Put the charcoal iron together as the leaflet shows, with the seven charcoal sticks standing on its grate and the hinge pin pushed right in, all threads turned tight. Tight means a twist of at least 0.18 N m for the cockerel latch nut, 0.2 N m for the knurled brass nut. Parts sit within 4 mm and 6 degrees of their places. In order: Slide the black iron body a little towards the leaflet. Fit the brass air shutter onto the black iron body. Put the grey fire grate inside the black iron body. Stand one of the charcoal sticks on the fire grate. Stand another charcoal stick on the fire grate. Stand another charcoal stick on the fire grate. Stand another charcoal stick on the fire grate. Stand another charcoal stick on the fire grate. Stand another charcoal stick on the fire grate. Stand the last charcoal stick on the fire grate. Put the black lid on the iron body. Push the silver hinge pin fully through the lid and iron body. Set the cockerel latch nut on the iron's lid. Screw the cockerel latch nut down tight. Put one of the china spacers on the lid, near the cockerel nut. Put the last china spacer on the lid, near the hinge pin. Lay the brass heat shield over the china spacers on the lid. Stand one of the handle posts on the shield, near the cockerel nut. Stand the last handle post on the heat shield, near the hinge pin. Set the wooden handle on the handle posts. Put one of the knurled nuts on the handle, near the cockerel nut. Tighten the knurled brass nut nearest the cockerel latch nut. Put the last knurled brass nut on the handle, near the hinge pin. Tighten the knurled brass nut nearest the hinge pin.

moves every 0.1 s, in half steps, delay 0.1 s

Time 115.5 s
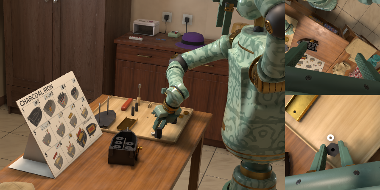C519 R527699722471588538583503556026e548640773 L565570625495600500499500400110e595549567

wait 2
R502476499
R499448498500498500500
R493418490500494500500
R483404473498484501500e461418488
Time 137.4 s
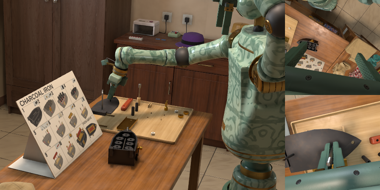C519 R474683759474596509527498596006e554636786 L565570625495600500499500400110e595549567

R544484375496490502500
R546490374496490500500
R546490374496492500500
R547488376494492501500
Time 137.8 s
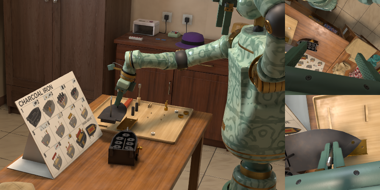C519 R483681734473596508521498598006e551638780 L565570625495600500499500400110e595549567

R549490375495490503500
R547490376496490502500
R547490376496490500500
R546490383496492500500
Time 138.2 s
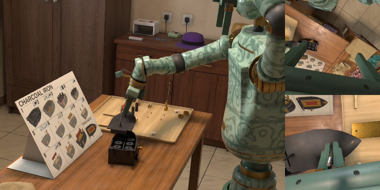C519 R493680708471596506515498599006e546639768 L565570625495600500499500400110e595549567

R542492393496492500500
R532490418496494500500
R522492445496496500500
R512492474
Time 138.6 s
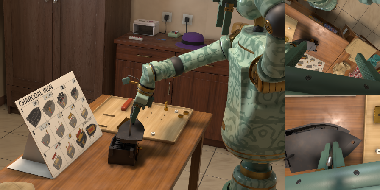C519 R500680688471596505510498599006e542639754 L565570625495600500499500400110e595549567

R505494491
hold
hold
R489498501496498502500
R475500503495498503500
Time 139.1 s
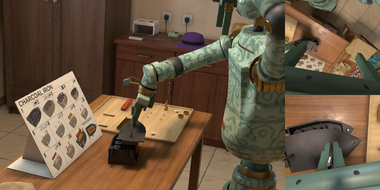C519 R501679686472596504510499599006e541639751 L565570625495600500499500400110e595549567

R468502502
R470504501
R480508501
R493510499
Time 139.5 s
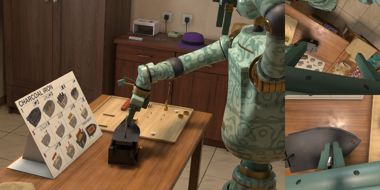C519 R495681686471596503509500600006e541639750 L565570625495600500499500400110e595549567

R500506500
hold
R502494499
R502492499496500502500
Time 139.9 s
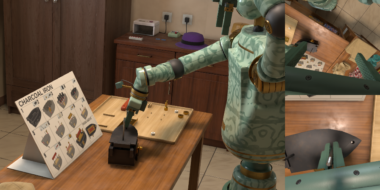C519 R494684686471596503509500600006e542640750 L565570625495600500499500400110e595549567

hold
R502494499
hold
R504496498
R504500498
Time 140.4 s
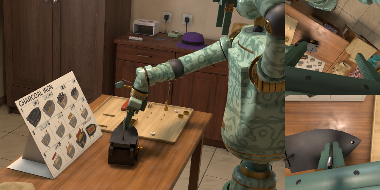C519 R494684686471596503509500600006e542640750 L565570625495600500499500400110e595549567

R502502499
R502504499
R502506499
R502508499
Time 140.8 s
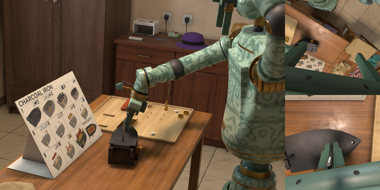C519 R494685686470596503509500600006e542641750 L565570625495600500499500400110e595549567

R502510499
R502510499
R502508499
R502506499
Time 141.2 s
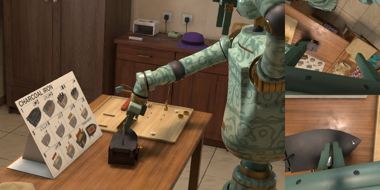C519 R494689686471596503509500600006e543643750 L565570625495600500499500400110e595549567

hold
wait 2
R502494499
hold
R500494500
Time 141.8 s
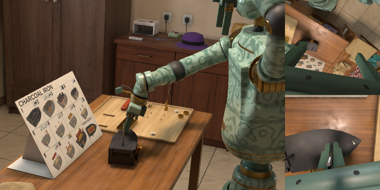C519 R494689686471596503509500600006e543643749 L565570625495600500499500400110e595549567

hold
R500500500500500500513
hold
hold
hold
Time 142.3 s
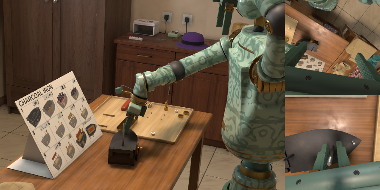C519 R494689686471596503509499600019e543643749 L565570625495600500499500400110e595549567

R501492502 L500506496
R502472499 L496520487500496500500
R502446499 L488542475499494498500
R502414499 L479566461501490497500
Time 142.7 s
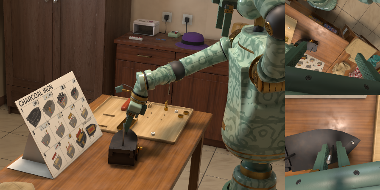C519 R494687686471596503509500600019e543642750 L564572624495600500500500400110e595551565

R503394510501502502500 L474584450501488497500
R506394535502508508500 L471592445501486497500e494572450
R510420568505516515509 L471594445499486498500e497576453
R513464602507526523500 L472596447499486498500e504578458
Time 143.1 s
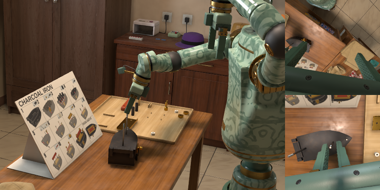C519 R494667689468595504512500599019e538631754 L559589614497600500509501400110e594563556

R515502624508530527500 L472596447499486498500e509578463
R516516630509532529500 L471596445499484498500
R517518632511532528500 L470594446500486500500
R519520633514532529500 L472588447500486500500
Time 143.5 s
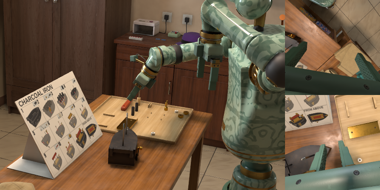C519 R497663713451586516531500595028e544629773 L552610602499600500520501402110e595580548

R519518633516532528500 L476576454499488498500
R519518633517532527500e561512571 L482554467497492499500
R520518635517532527500 L488532479498496501500
R521518636519532526500 L496514491
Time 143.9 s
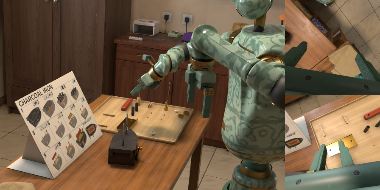C519 R500667741441572536552500585028e556631790 L547627592500600501528500404110e598592544

R523516635521532525500
R524516633522532523500
R524514633524532522500
R525514635526532521500
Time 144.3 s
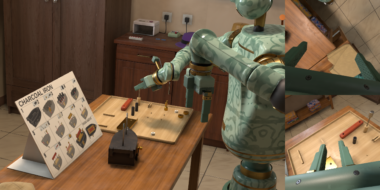C519 R505671769440554559570500571028e569631802 L547629591500600500528500404110e599594544

R525514632526532521500
R525514626525530519500e532492520
R523518604520526515500
R514524566513516509500
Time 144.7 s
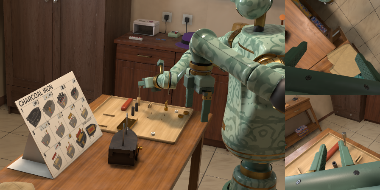C519 R510674797449533580584501554028e578630808 L547629591500600500528500404110e599594544

R508528530506508504500
R504516509503502501500
R501504502
hold
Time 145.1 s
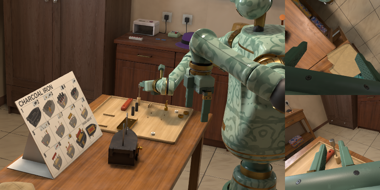C519 R511678806454525585588502547028e580631808 L547629591500600500528500404110e599594544

hold
R492504511
R481508525499500498500
R476508534
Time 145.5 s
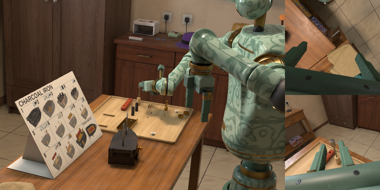C519 R510679808454525585588501547028e579631808 L547629591500600500528500404110e599594544

R479508535
R483508530
R488506526
R493504514
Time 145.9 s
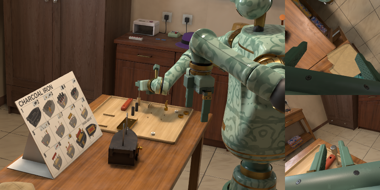C519 R506681814454526585588501547028e579629808 L547628591500600500528500404110e599594544

hold
R500500500
R500500500500500500472
hold
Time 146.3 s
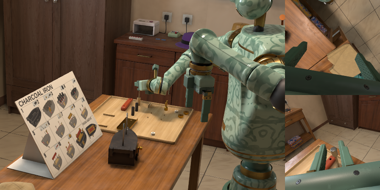C519 R505681816454526585588501547025e579629809 L547629591500600500528500404110e599594544

hold
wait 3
R502474499
R504446498499502498500
R505416487495506498500
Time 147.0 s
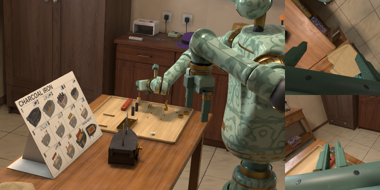C519 R505680816454526585588501547012e579628809 L547629591500600500528500404110e599594544

R508404474493510499500e500470509
R509434469493514499500
R509474472492514497500
R509498472492514497500
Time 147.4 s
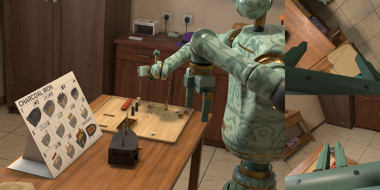C519 R506663811460530586591502542012e579623811 L547628591500600500528500404110e599594544

R509500469492514497500
R509498469492514497500
R509500469490514498500e470498483
R505504464490512498500e455466484
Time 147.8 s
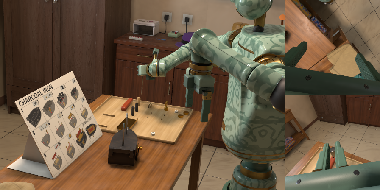C519 R508663805469537588595502533012e575627808 L547628591500600500528500404110e599594544

R507504463490512498500e440428482
R516506450484522494500e421402465
R525508424476536492500e406396438
R530510401472546491500e405404417
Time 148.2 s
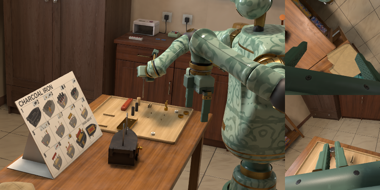C519 R510664796478544587597502523012e563614803 L547628591500600500528500404110e599593544

R532514382467550491500e418422408
R534516366463554493500e436448413
R533516360461554497500e454474427
R531518357461554501500e464496439
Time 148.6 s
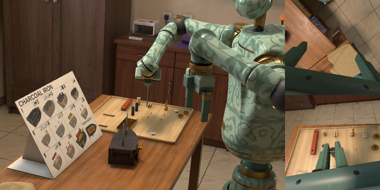C519 R516667773510562577599499488012e546598785 L547628591500600500528500404110e599593544

R528518356461554506500e476504454
R528518354460554510500e481516465
R525516353462554514500
R525516353463556515500e491532482
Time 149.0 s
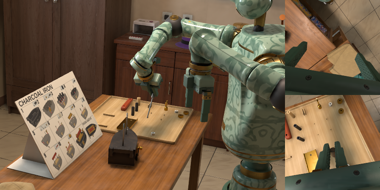C519 R523670742533581549587494452012e540598774 L547629591500600500528500404110e599593544

R520514353462556518500e494536487
R519514354464554522500e493536486
R517514354467554524500
R515512355471554527500
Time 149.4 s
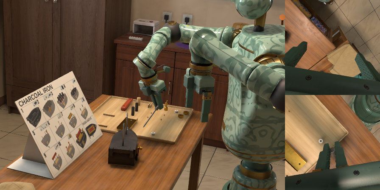C519 R528674712534593514563489423012e537604769 L547629591500600500528500404110e599594544

R513512356473554531500
R513510356476552534500
R512508359479552535500
R511508362479552535500e487504409
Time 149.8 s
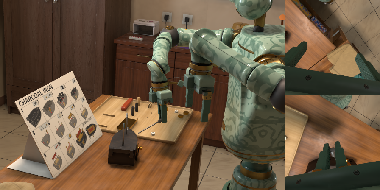C519 R531677682513599489532486406012e534607759 L547628591500600500528500404110e599594544

R511508366481552534500e493506393
R511506379482548533500e501504386
R509502407486536527500
R506500437490522516500
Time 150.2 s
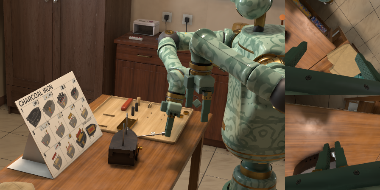C519 R533679655482596479499479402012e533607736 L547629591500600500528500404110e599593544

R502500468493510508500
hold
hold
R502498499
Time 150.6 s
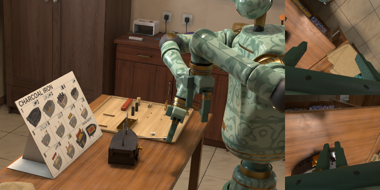C519 R533679647472593477491474404012e534608728 L547629591500600500528500404110e599593544

R502502499
R501522502500502500500
R499542503
R497546504
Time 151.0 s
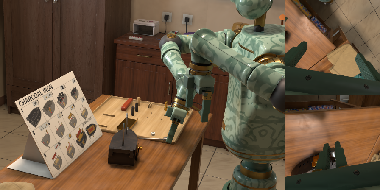C519 R534681647472593477490474404012e534609728 L547628591500600500528500404110e599593544

R498544501
R498542501
R498538501
R491526504
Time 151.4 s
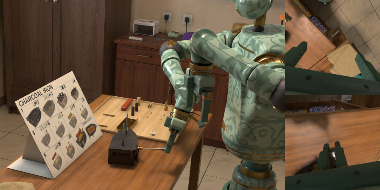C519 R533691647472593477490474404012e535616727 L547629591500600500528500404110e599593544

R488512503
R492504502500502500500
hold
hold
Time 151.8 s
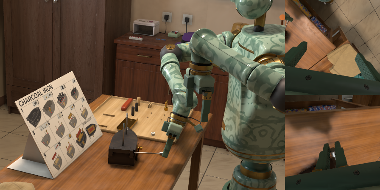C519 R531695647472593477489474404012e535619728 L547628591500600500528500404110e599593544

hold
R500500500500500504500
R498502501502502508500
R496502500501502506500
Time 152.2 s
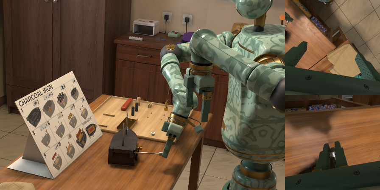C519 R531695647470593478490474404012e535619727 L547629591500600500528500404110e599593544

R494500501
R494500501
R494498501
R495498503
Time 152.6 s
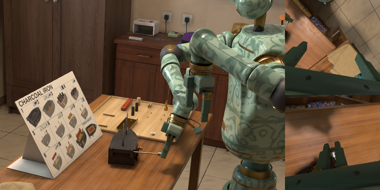C519 R530696647468592478489474404012e535619727 L547629591500600500528500404110e599593544

R495498503
R494500501
R494500501
R492498502
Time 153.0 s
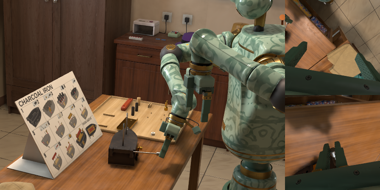C519 R528696647468592478489474404012e535619727 L547629591500600500528500404110e599593544

R490498503
R489498501
R489500501
R489500501
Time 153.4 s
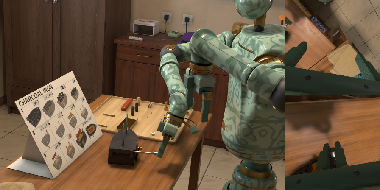C519 R526696648468592478489474404012e535619728 L547629591500600500528500404110e599593544

R490498503
R490498503
R487498502499500503500
R489500501
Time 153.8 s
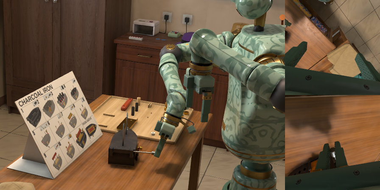C519 R523696648468592478489474404012e535619728 L547629591500600500528500404110e599593544

R489500501
R489498501
R488498503
R488498503
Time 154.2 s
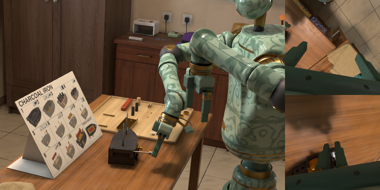C519 R521696648467592478490473404012e535620729 L547629591500600500528500404110e599593544

R490498503
R489500501
R489500501
R490498503
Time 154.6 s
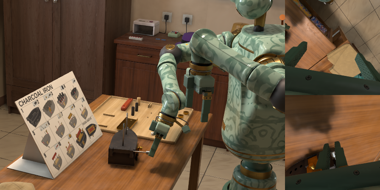C519 R518696648467592478490473404012e535620729 L547629591500600500528500404110e599593544

R490498503
R487498502
R487498502
R490498503
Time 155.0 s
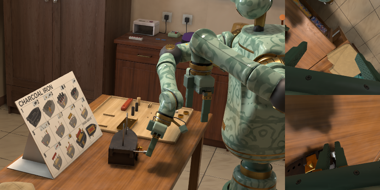C519 R516696649468592478490473404012e535620730 L547629591500600500528500404110e599593544

R490498503
R487498502
R487498502
R490498503
